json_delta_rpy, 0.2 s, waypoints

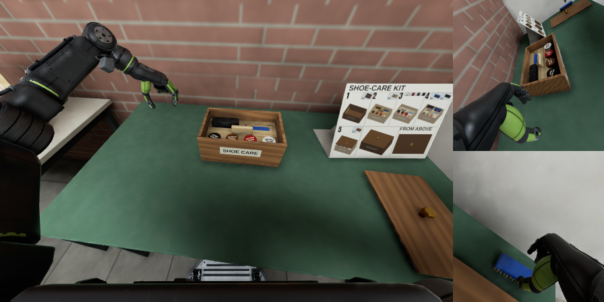R 226 -787 89, 5 -10 -99, -6 -99 10, 34, tips 15 13 125, 15 81 126, 6 44 73, -10 41 65, -21 39 59. L 603 232 222, 0 0 -100, -33 95 0, 60, tips 15 -9 124, 23 -84 125, 7 -84 125, -10 -40 66, -21 -39 60. Base. Head 0 49. Camera 99 -2 527, 66 0 -75, 0 -100 0

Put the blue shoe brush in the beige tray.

{"right": {"position": {"x": 2.0, "y": -2.1, "z": -23.6}, "rotation": {"roll": -0.4, "pitch": -0.4, "yaw": -0.5}, "grip": 0.39, "thumb": {"thumb_x": 0.0, "thumb_y": -2.0, "thumb_z": 0.0}, "index": {"index_x": 0.0, "index_y": 1.0, "index_z": 0.0}, "middle": {"middle_x": 0.0, "middle_y": 0.2, "middle_z": 1.7}, "ring": {"ring_x": 0.0, "ring_y": 0.3, "ring_z": 1.1}, "little": {"little_x": 0.0, "little_y": 0.0, "little_z": 1.0}}, "left": {"position": {"x": 0.1, "y": -0.1, "z": 0.1}, "rotation": {"roll": -0.1, "pitch": 0.0, "yaw": 0.0}, "thumb": {"thumb_x": 0.0, "thumb_y": 0.2, "thumb_z": 0.0}, "index": {"index_x": 0.0, "index_y": -0.1, "index_z": 0.0}, "middle": {"middle_x": 0.0, "middle_y": 0.1, "middle_z": 0.0}, "ring": {"ring_x": 0.0, "ring_y": 0.0, "ring_z": 0.1}, "little": {"little_x": 0.2, "little_y": 0.0, "little_z": 0.1}}, "base": {"forward": 0.0, "left": 0.1, "turn_left": 0.0}}
